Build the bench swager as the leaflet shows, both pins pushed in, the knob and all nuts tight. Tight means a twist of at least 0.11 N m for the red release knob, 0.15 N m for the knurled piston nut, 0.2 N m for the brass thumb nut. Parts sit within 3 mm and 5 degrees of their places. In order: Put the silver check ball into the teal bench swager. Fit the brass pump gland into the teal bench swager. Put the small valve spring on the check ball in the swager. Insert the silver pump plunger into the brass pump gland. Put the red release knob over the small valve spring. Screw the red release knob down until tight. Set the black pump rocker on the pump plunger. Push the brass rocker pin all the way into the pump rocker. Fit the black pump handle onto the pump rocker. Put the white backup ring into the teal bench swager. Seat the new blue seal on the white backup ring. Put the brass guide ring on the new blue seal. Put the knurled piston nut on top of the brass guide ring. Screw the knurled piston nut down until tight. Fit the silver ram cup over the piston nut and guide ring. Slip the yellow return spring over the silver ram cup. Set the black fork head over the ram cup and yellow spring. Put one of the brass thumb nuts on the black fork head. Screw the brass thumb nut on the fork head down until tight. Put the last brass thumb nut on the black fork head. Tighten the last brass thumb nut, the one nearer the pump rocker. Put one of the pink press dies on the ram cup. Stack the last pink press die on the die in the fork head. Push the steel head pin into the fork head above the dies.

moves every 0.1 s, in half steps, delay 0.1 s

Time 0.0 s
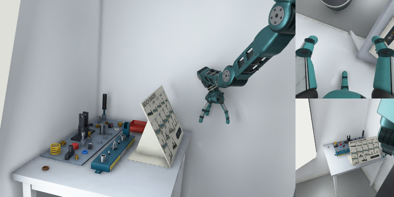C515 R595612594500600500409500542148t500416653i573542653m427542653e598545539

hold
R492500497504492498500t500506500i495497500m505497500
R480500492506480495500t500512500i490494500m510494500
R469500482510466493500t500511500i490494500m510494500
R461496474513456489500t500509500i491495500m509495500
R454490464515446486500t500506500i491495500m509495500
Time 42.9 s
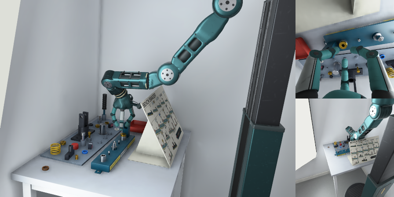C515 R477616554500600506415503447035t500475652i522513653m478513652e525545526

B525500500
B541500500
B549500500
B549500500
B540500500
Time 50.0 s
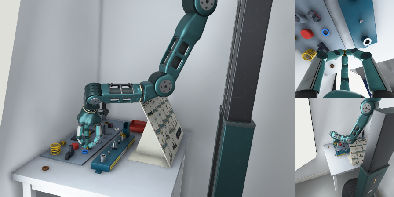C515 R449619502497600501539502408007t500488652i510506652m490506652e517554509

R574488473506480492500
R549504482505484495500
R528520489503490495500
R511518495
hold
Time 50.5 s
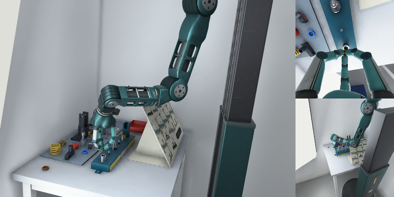C515 R463619497501600506551505414007t500488652i510506652m490506652e529558510

hold
hold
R502510501
R502520501
R502520501
R500514500
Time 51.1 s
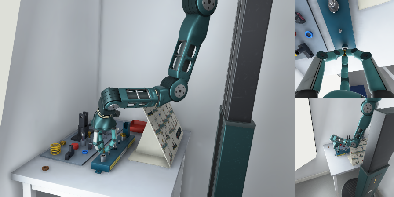C515 R464622497502600506551504414007t500488652i510506652m490506652e529558510

R500508498
R497504497
R497502495
R497502495
R497502497
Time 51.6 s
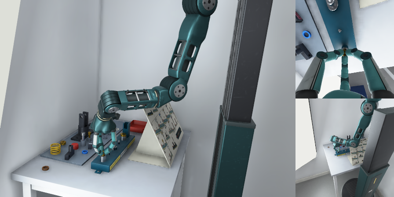C515 R464624497502600506551504414007t500488651i510506652m490506652e529557510

R497502497499498502500
R500502500495498503500
R503504503489500507500
R503506505486502509500
R504506507486500509500i488492493m511492493
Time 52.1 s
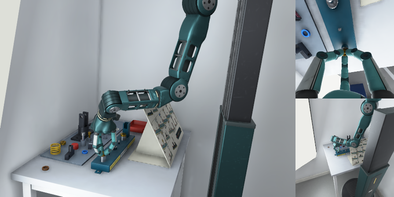C515 R463624497499600503552503415007t500488652i510506652m490506652e531558511

R501502506491500506500
R500500502i488492493m512492493
R500500500498500500500i488492493m511492493
Ri488492493m511492493
Ri488492493m511492493
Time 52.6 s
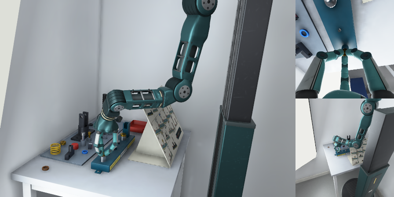C515 R464625497495600496551499414007t500488652i510506652m490506652e535559514

Rt500507497i491494495m509494495
Rt500502499i497498498m503498498
Rt500499500i501500500m499500500
Rt500499500i501501500m499501500
Rt500498500i501501500m499501500
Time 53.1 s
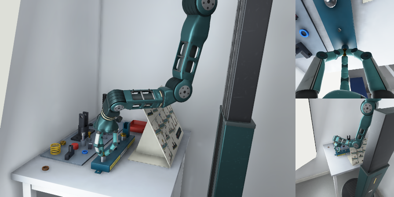C515 R464625498495600495552499414009t500487652i511506652m489506652e535559514

Rt500498500i502501500m498501500
Rt500497500i502501500m498501500
Ri503502500m498501500
Rt500498500m498501500
Rm498501500
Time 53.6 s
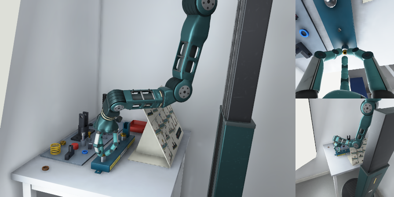C515 R464625498495600495552499414015t500484652i514508652m486508652e535559514

Rt500499500
R500492500
R500484500
R500476500
R500476500i501500500
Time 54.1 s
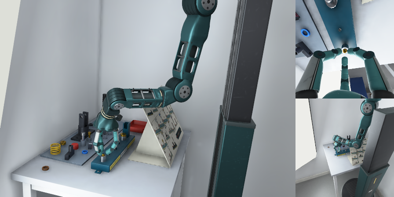C515 R464623498495600495552499414019t500482652i515509652m485509652e535559514

R502484500
hold
R500498500
hold
R499498502t500496500i503502500m497502500
R495496522501502498500m496502500
R490490543501504498500
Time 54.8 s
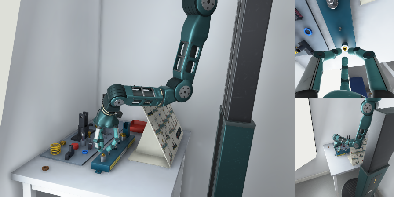C515 R464620498495600495552499414021t500481652i516509652m484509652e535559514

R483484568501506498500
R481480587501508498500
R477476606501510498500
R474474619501510498500
R472470628501510496500
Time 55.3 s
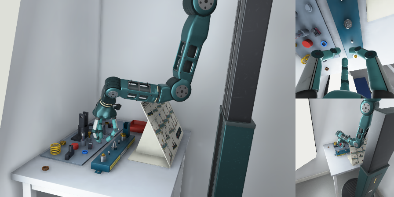C515 R460616516497600496546498411027t500478652i519511652m481511652e534559517

R471470630503510495500
R471470632503510497500
R473470632503510497500
R475470629503510497500
R475468629502510500500
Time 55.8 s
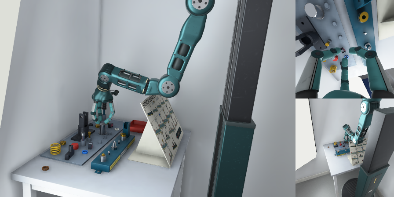C515 R453608550500600497538497408027t500478652i519511652m481511652e524557524

R473468630502508500500
R473468632502508500500
R475468631502508500500
R475468629502508500500
R476468627504506499500
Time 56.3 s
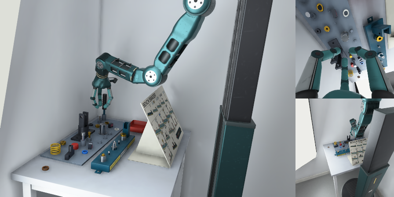C515 R446600584501600498531497405027t500478652i519511652m481511652e510549539

R477468622504506501500
R482470609
R485474594502504501500
R488480573
R492484553502502501500
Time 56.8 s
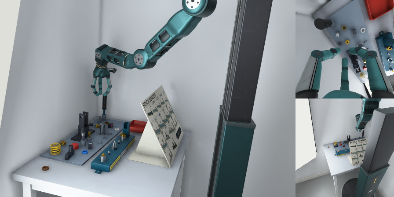C515 R441593613501600499526499404027t500478652i519511652m481511652e497534557

R496492528
hold
R500500498
hold
hold
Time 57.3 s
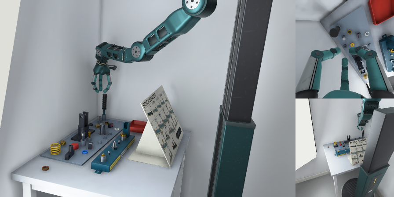C515 R440590621501600500526500403027t500478652i519511652m481511652e495528562

hold
R500504500
R500514500e502516500
R500528500e502532500
R500544498e502546500
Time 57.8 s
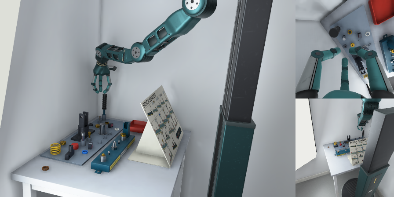C515 R440592621500600500526500403027t500478652i519511652m481511652e495529562

R498554500e500546500
R500560500e500548500
R500554500e500546500
R500546500e502546500
R500542500e502546500
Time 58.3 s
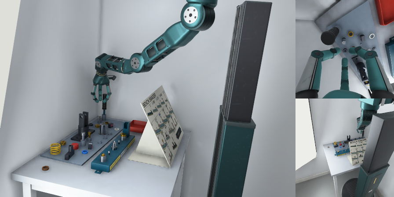C515 R440606621501600500526500403027t500478652i519511652m481511652e495541562

R500542500e502546500
R500544500e502546500
R500546500e500546500
R500542500e502546500
R500528500e502544500
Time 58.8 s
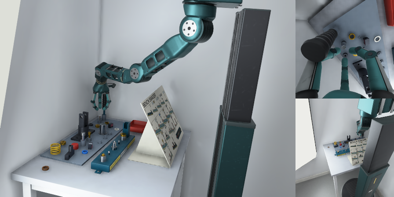C515 R440618621501600500526500403027t500478652i519511652m481511652e495553562

R500512500
hold
hold
hold
hold
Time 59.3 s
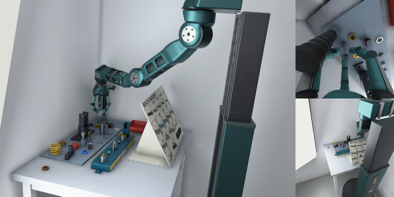C515 R440620621501600500526500403027t500478652i519511652m481511652e495558562

R498514500
R497526503
R497530503
R497528503500500502500
R498526500
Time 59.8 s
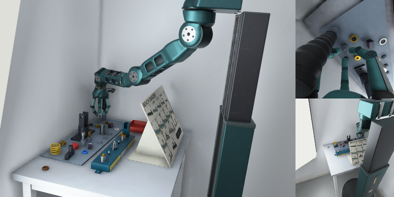C515 R439625621501600500526500403027t500478652i519511652m481511652e494556563

R500520500
R500510500
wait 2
Rt500502500i498499500m502499500
Rt500504500i496498500m504498500
hold
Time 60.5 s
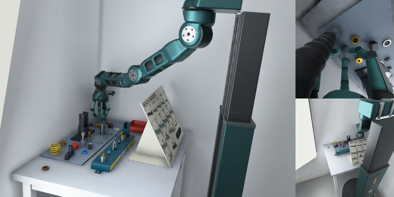C515 R439628621500600500526500403026t500479652i518510652m481511652e493555563

Rt500504500i496498500m504498500
Rt500504500i496498500m504498500
Rt500504500i496498500m504498500
Rt500504500i496497500m504498500
Rt500500501i499500500m501500500
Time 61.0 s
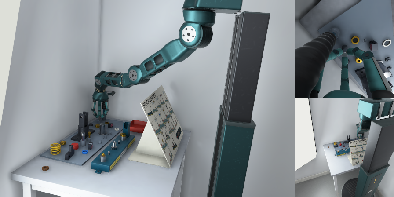C515 R439628621500600500526500403014t500485652i513508653m487508653e493555563

Rt500505497i492495495m508495495
Rt500511494i485491490m515491490
R500498500t500515491i480488486m520488486
R500486500i481489487m519489488
R500474500i481489488
R500464498t500513493
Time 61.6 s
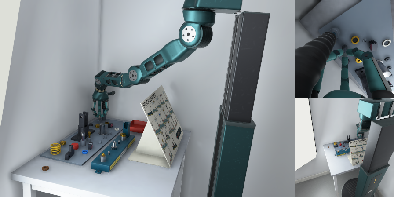C515 R439627621500600500526500403010t500487651i511507652m488507651e493556563

R501460498
R500472500
hold
R500500500
hold
